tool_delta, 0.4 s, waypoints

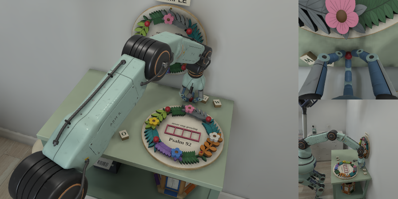R 209 795 898, 5 99 14, -68 -7 73, 18, tips 0 -16 147, 15 9 147, -15 9 147. Base. Camera 812, 3 67 74, 100 -4 0

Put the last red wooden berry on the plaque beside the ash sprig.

R500500498500500500483t500509495i487493493m512493493 B500500500
